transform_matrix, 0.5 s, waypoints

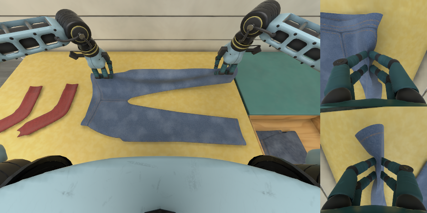R 516 -273 923, 17 0 -98, -98 0 -17, 0, tips 18 1 129, 19 17 129, -19 19 130, -19 2 129. L 510 246 905, 17 0 -98, 98 0 17, 0, tips 19 -3 129, 19 -19 129, -19 -19 130, -19 -3 128. Base. Head 0 62. Camera 118 0 1307, 47 0 -88, 0 -100 0
right matrix: -0.001 -0.985 0.174 0.516 -1.000 0.001 0.000 -0.273 0.000 -0.174 -0.985 0.923; gripper: 0.000; thumb: 0.018 0.001 0.129; index: 0.019 0.017 0.129; middle: -0.019 0.019 0.130; ring: -0.019 0.002 0.129
left matrix: -0.002 0.985 0.173 0.510 1.000 0.002 0.002 0.246 0.001 0.173 -0.985 0.905; gripper: 0.000; thumb: 0.019 -0.003 0.129; index: 0.019 -0.019 0.129; middle: -0.019 -0.019 0.130; ring: -0.019 -0.003 0.128
base: 0.000 0.000 0.000
head: -0.001 1.082

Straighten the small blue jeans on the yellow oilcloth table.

right matrix: 0.000 -0.979 0.203 0.497 -1.000 0.000 0.000 -0.274 0.000 -0.203 -0.979 0.933; thumb: 0.019 0.024 0.112; index: 0.019 -0.020 0.105; middle: -0.019 -0.020 0.105; ring: -0.019 0.036 0.098
left matrix: 0.006 0.979 0.203 0.498 1.000 -0.006 0.000 0.245 0.001 0.203 -0.979 0.913; thumb: 0.019 -0.026 0.112; index: 0.019 0.020 0.106; middle: -0.019 0.020 0.106; ring: -0.019 -0.036 0.099
